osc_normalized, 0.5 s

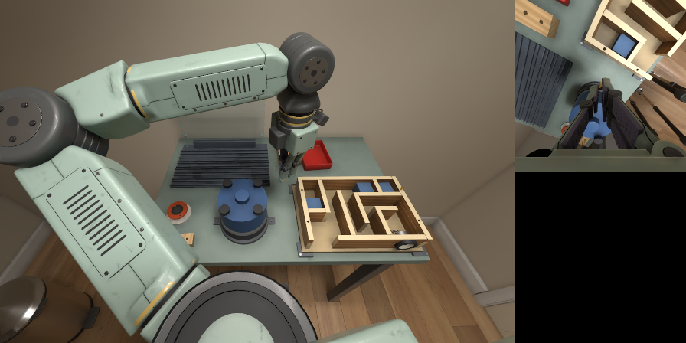R 530 -163 175, -1 1 -100, -96 -29 0, 4. Base. Head -14 49. Camera 232 -19 543, 64 -16 -75, -24 -97 0

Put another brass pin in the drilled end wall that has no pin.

[0.029, -0.309, -0.311, 0.000, 0.000, 0.000, 1.00, 0.000, 0.000, 0.000, 0.000, 0.000]
